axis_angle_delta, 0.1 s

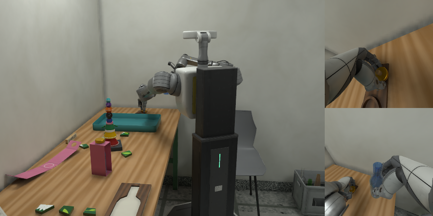R 782 -52 1046, 23 48 -85, 90 -43 0, 36, tips 14 23 134, 25 75 135, 6 76 135, -11 47 60. L 890 121 804, 0 0 -100, -100 7 0, 43, tips 13 -18 134, 26 -78 136, 7 -78 136, -11 -44 72. Base. Camera -1552 833 1494, 91 -33 -26, -34 -94 -1

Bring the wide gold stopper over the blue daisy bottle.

right position: 0.0 0.0 0.0; gripper: 2.2; thumb: 0.1 3.8 -1.4; index: -0.2 -2.1 -0.6; middle: -0.1 -1.9 -0.7; ring: 0.0 -0.1 0.0
left position: 0.0 0.0 -0.1; rotation: 0.32 0.95 -0.02 0.1; gripper: 2.8; thumb: 0.1 -1.0 -0.1; index: -0.1 0.5 -0.1; middle: 0.0 0.4 -0.1; ring: 0.0 0.0 0.0
base: 0.0 0.0 0.0
